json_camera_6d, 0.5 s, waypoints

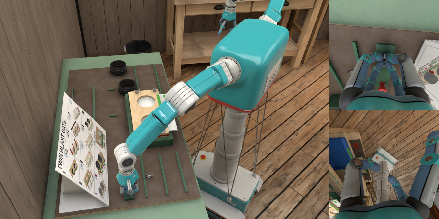R 388 -498 1957, -2 75 66, 77 44 -47, 27, tips 0 -20 111, 96 0 108, 0 21 111, -95 0 110. L -145 326 1273, -1 75 67, -52 57 -64, 9, tips 0 13 123, 12 0 123, 0 -9 123, -10 0 122. Base. Camera 1135, 2 -75 -67
{"right": {"position": [0.388, -0.498, 1.957], "rotation": [0.641, -0.499, 0.584, 0.768, 0.437, -0.469], "gripper": 0.027, "thumb": [0.000, -0.020, 0.111], "index": [0.096, 0.000, 0.108], "middle": [0.000, 0.021, 0.111], "ring": [-0.095, 0.000, 0.110]}, "left": {"position": [-0.145, 0.326, 1.273], "rotation": [0.855, 0.351, -0.383, -0.519, 0.565, -0.641], "gripper": 0.009, "thumb": [0.000, 0.013, 0.123], "index": [0.012, 0.000, 0.123], "middle": [0.000, -0.009, 0.123], "ring": [-0.010, 0.000, 0.122]}, "base": [0.000, 0.000, 0.000]}

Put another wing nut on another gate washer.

{"right": {"position": [0.388, -0.498, 1.957], "rotation": [0.641, -0.499, 0.584, 0.768, 0.436, -0.469], "gripper": 0.027, "thumb": [0.000, -0.021, 0.111], "index": [0.096, 0.000, 0.109], "middle": [0.000, 0.020, 0.111], "ring": [-0.097, 0.000, 0.108]}, "left": {"position": [-0.137, 0.255, 1.264], "rotation": [0.738, 0.449, -0.504, -0.675, 0.479, -0.562], "gripper": 0.000, "thumb": [0.000, 0.006, 0.119], "index": [0.002, 0.000, 0.118], "middle": [0.000, 0.001, 0.118], "ring": [-0.001, 0.000, 0.118]}, "base": [0.000, 0.000, 0.000]}
